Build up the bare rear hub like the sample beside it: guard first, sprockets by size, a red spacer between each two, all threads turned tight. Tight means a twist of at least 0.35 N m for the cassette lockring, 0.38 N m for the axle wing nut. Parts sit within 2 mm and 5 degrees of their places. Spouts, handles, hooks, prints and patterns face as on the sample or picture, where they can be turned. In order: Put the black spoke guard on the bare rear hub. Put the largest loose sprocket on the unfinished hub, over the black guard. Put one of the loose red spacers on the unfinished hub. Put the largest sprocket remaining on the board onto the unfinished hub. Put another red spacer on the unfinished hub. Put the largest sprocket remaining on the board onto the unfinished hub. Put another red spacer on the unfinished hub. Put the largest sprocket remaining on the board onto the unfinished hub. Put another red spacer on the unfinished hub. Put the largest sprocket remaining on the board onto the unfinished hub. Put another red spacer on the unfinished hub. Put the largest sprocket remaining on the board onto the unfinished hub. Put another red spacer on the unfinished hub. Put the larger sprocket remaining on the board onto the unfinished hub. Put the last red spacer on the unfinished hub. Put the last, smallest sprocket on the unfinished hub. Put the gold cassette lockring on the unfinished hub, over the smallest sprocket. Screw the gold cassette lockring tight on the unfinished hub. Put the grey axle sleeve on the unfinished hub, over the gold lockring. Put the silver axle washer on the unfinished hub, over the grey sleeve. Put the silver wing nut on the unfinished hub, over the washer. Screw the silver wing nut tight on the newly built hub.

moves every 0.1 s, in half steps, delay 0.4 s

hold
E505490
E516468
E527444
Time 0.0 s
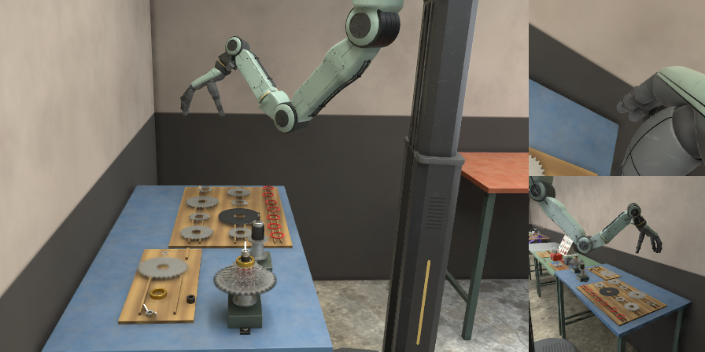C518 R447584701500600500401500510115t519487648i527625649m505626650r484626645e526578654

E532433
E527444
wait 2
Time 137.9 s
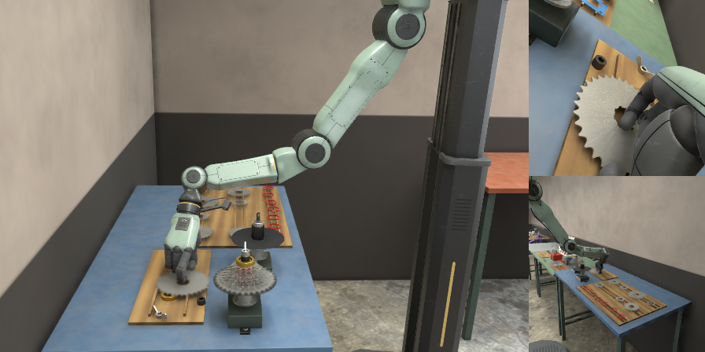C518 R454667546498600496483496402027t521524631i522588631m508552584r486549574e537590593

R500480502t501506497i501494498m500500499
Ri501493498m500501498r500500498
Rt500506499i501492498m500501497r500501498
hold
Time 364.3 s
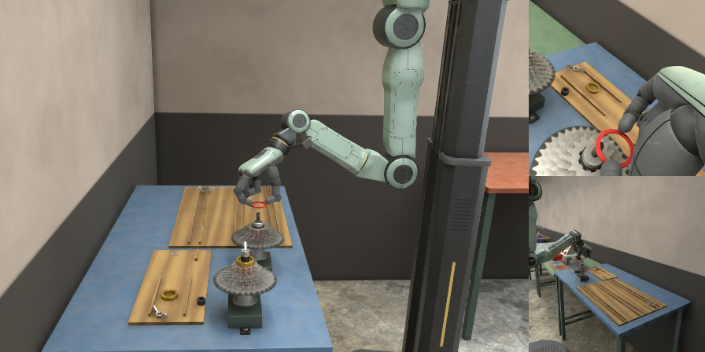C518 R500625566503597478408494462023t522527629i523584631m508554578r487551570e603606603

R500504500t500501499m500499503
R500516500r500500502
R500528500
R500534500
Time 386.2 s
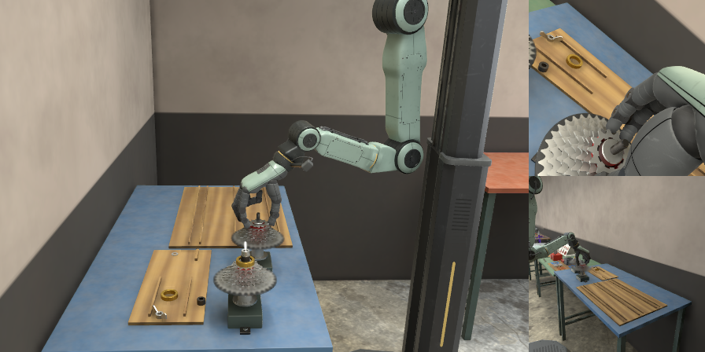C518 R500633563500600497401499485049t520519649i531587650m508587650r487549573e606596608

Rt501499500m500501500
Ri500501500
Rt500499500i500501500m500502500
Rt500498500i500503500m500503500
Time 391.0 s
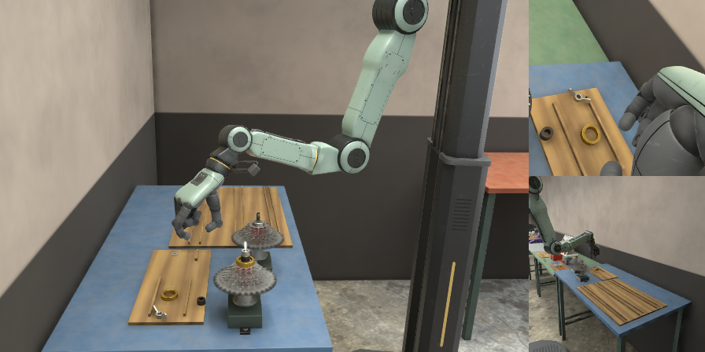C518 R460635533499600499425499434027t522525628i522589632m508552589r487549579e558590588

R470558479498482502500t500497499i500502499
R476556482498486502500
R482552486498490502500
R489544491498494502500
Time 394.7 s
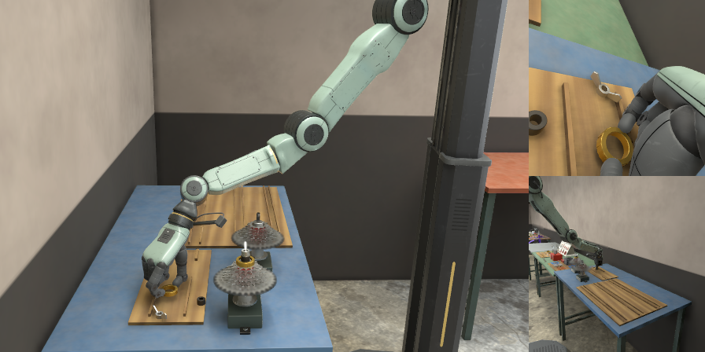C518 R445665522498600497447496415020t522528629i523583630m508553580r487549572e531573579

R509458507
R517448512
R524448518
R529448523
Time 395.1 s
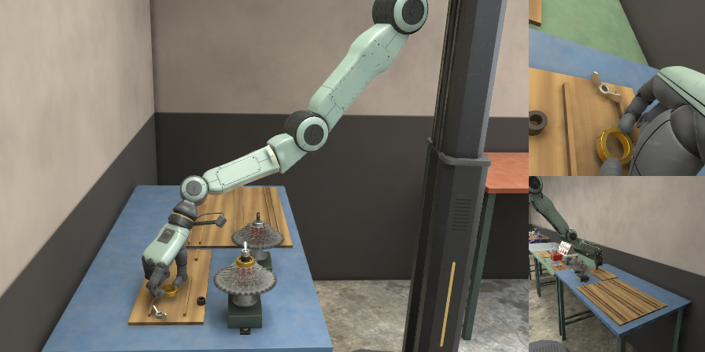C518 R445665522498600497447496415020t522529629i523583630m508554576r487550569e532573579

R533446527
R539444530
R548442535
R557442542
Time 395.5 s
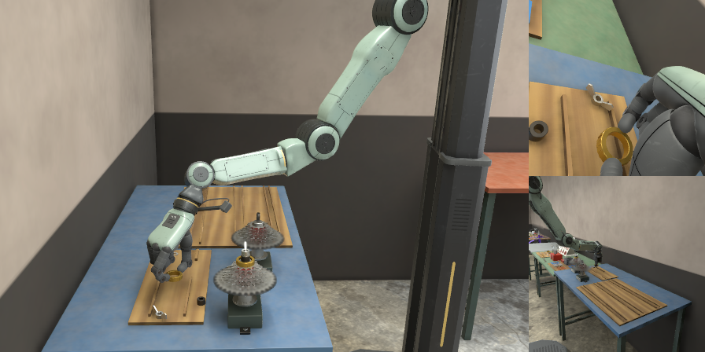C518 R449655525498600497447496415021t522529629i523583630m508554576r486551567e541581583

R563442550502500496500
R568444551
R570448553
R572454557
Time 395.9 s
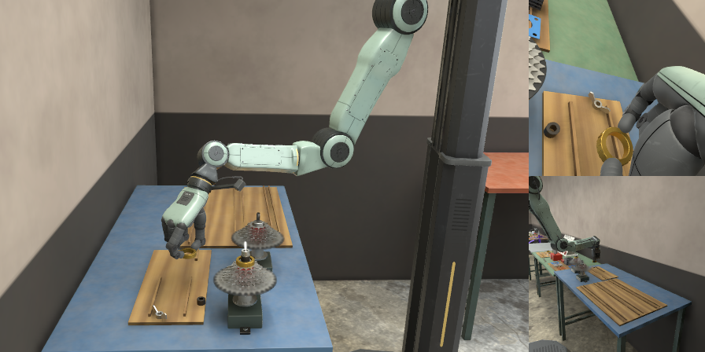C518 R458642531497600497447496415020t522529629i523583630m508554576r486551567e553588589

R574462559
R578468558
R576478559
R572492555500498496500
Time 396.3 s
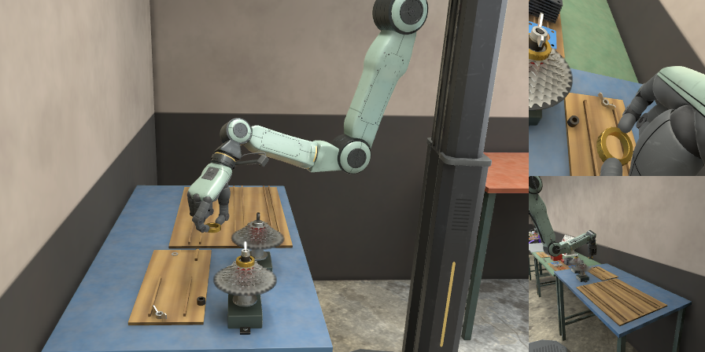C518 R472629543498600497447496415020t522529629i523583630m508554576r486551567e566593595

R559508546
R539522530
R522524516502500498500
R507514505
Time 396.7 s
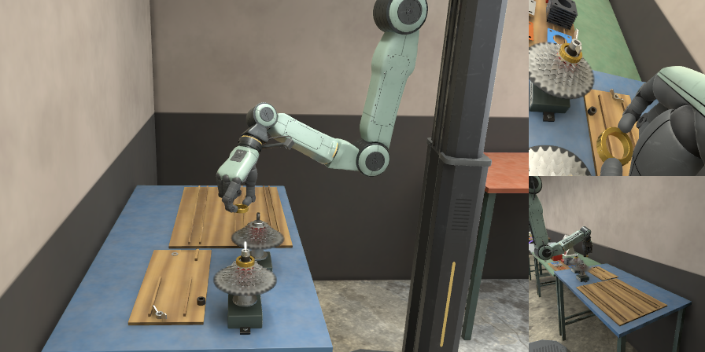C518 R490622556498600497447496416020t522529629i523583630m508554576r486551567e582596600

R500504502
hold
hold
R500512500
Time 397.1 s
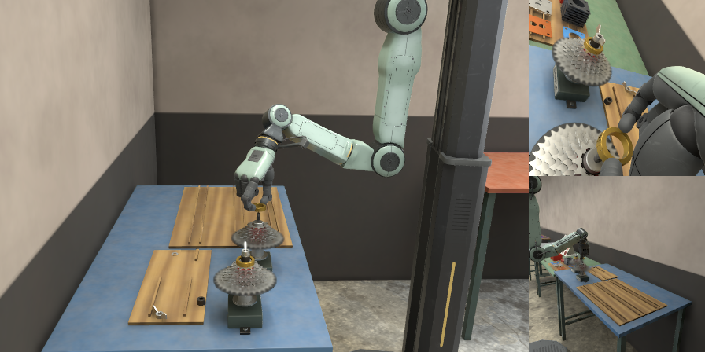C518 R499625563499600497447497415020t522529629i523583630m508554576r486551567e592597602

R500526498
R500530498
R500530500
R500528502
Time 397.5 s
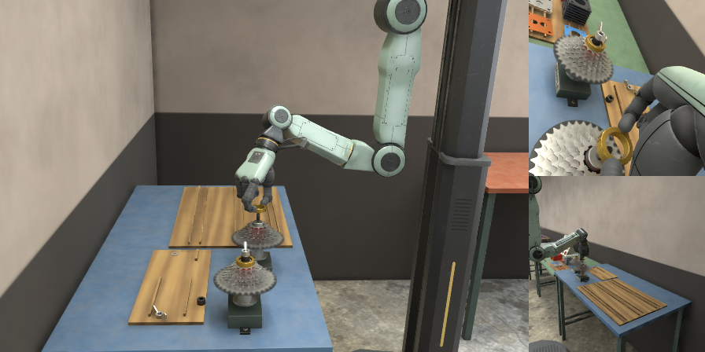C518 R499626564500600497447497415020t522529629i523583630m508554576r486551567e592597602

R500522502500504500500
R502512500500526500500
R502504500500550500500
R502502502500558502500
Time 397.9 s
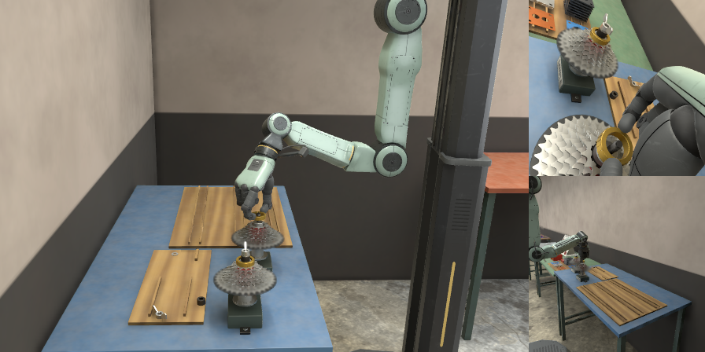C518 R499633563500600497447498415020t522529629i523583630m508554576r486551567e594597602

R502502500500558502500
R502502500500556500500
R502504500500552500500
R502504500500552500500
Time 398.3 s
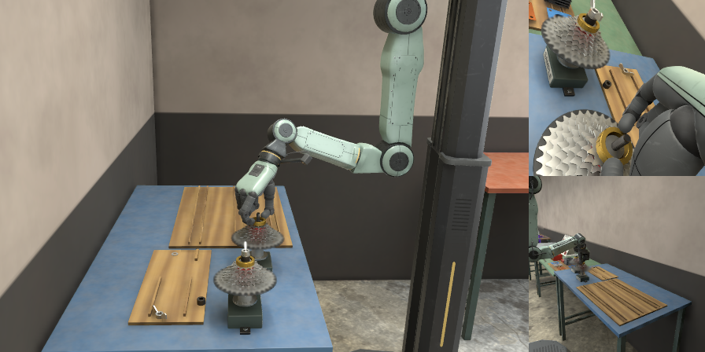C518 R499635564500600497431498427020t522529629i523583630m508554576r486551567e600597603

R502502500500552500500
R502504500502552502500
R502502500502552502500
R502502500500554500500
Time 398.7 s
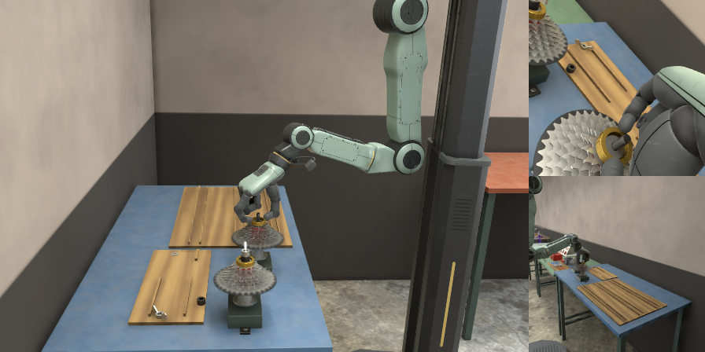C518 R500635564499600498408498462020t522529629i523583630m508554576r486551567e607596606

R500502500500544500500t502505498r500501500
R500502498500522500500
hold
hold
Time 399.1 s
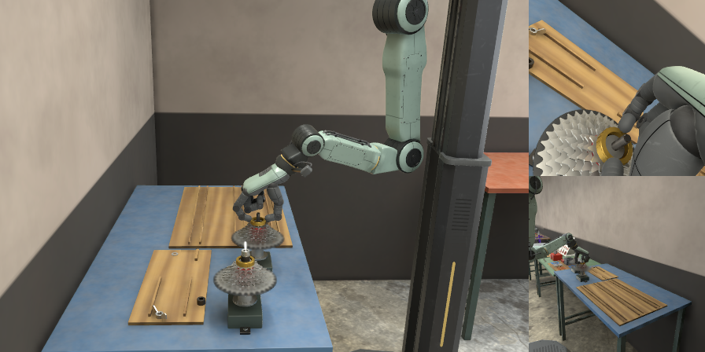C518 R500635564497600499400497501020t522529629i523583630m508554576r486551567e606596609

R493504491502488498500t501504498i500496499
R486504481503478494500t500502500i500498500
R481502474502474496500t501500500i501500500
R475498468500474500500t502500500i501500500
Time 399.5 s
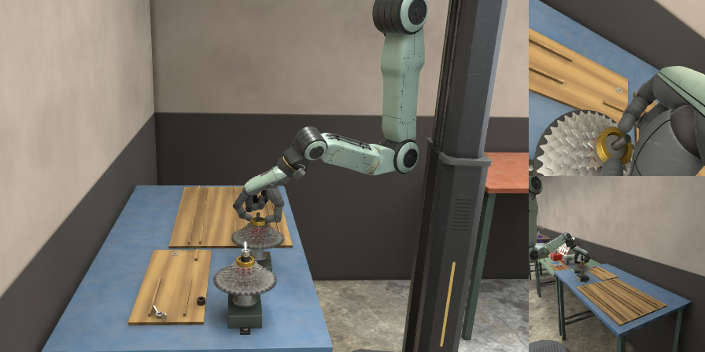C518 R500635564497600499402497521020t522529629i523583630m508554576r486552567e603596609

R467496471500474500500t501500499i500502500
R466492477500474500500i499502500
R464488484500474500500t498497499i499504500
R463488488500474500500t498494501i499507501m500499503r500499503
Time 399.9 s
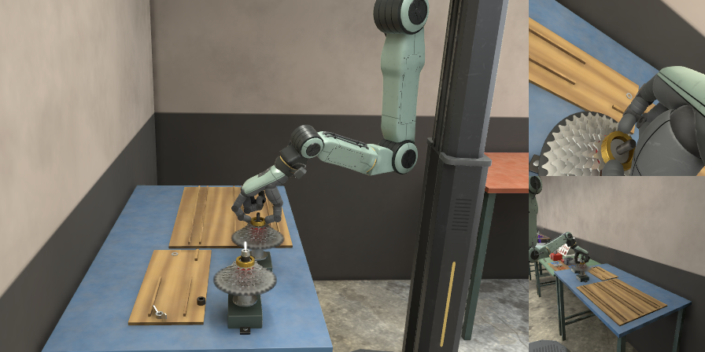C518 R499635560500600500400500505022t523527630i523582630m508554576r486552567e600596606

R458488498498474500500t495491508i498509507m500500507r500499506
R457490510498474500500t496490513i497510512m500500507r500499506
R473494527500474500500t499491515i498509514m500500507r500499507
R492498539500474502500t498496510m500500506r500499505
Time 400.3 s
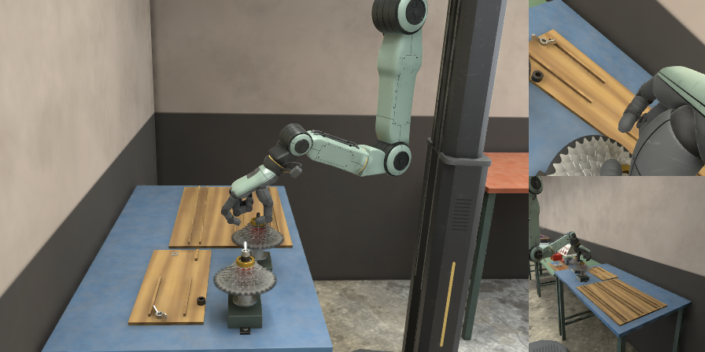C518 R491633556500600501401500486025t522526629i523586630m508554576r486552567e593597602

R516504543500474502500t497495505i500502504m500499505r501498505
R537506532498474500500t492497500m500500504
R554508513500474500500t493495498
R557504490500474500500t496495497m500500501r500500501
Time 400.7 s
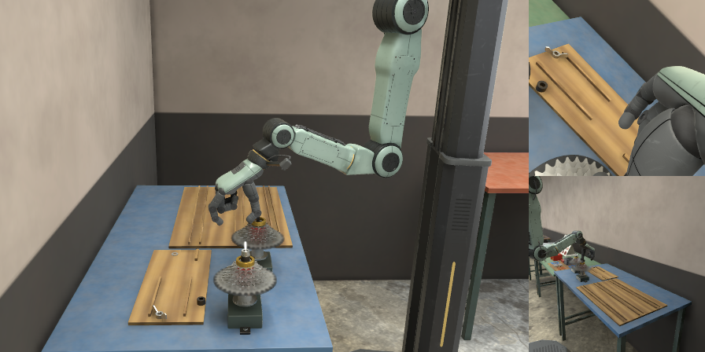C518 R484630557500600500405500469040t526516642i520598643m508553584r486550574e588597600

R551502467500474500500t500494498
R535504454500474500500
R513504448500474498500t505498499
R494504446498476498500t503501499
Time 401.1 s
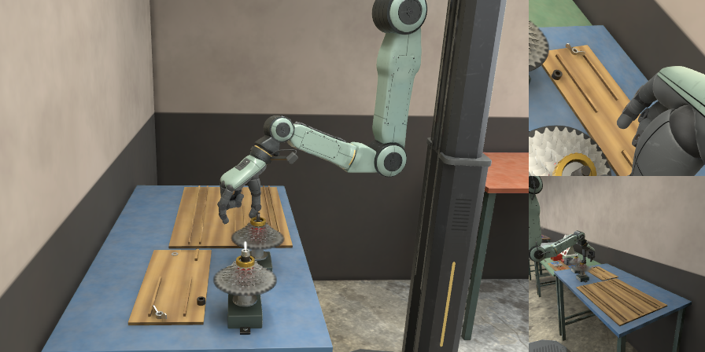C518 R490631564500600500413500451040t515517645i520600647m508553589r487548579e594597602

R475506456498476500500t502504499
R461504470498474500500t500506499
R457504494498474500500t495505499
R460504518498474502500t494502499
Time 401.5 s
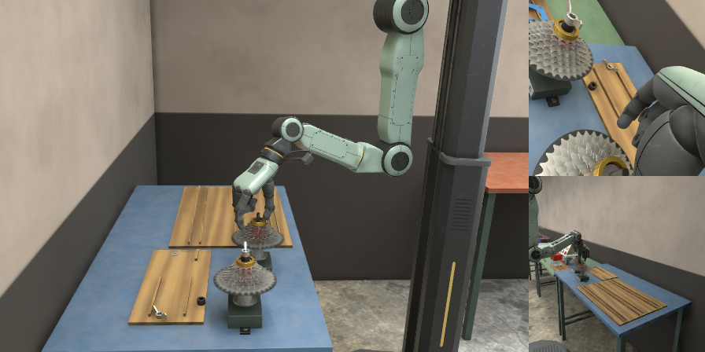C518 R498630554500600501426501433049t516508643i520600647m508552590r487548580e594597602

R478502536498474500500t493498500
R499506546498472500500t494497500
R520502540498474500500t495497501
R539502530498474500500t500499502
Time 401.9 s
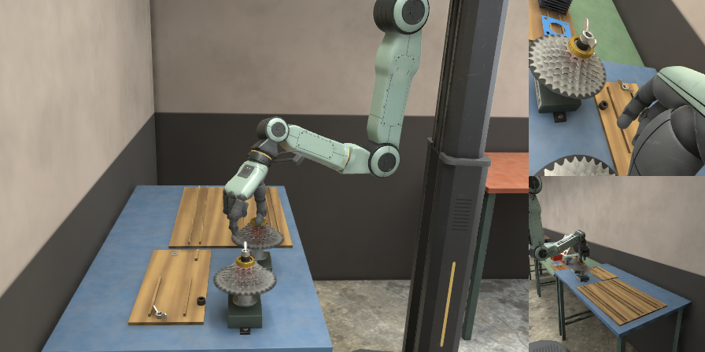C518 R492631549500600501438501421042t522515642i520600647m508552590r487549580e585597599

R552502513500474500500t503500502
R554502494502474500500t505501502
R550502475502476498500t506502501
R540504458500476498500t507504500
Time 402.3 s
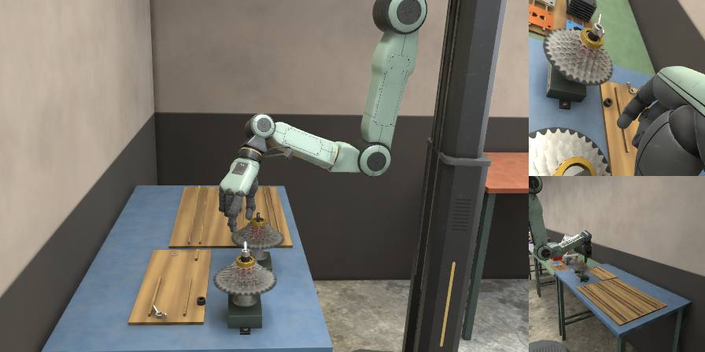C518 R490631557500600500455500411043t515514642i520600647m508552590r487549580e582596600

R519506448498474498500t504505499
R497506450498474498500t501505499
R476504464500476498500
R464502480500476498500t499503499
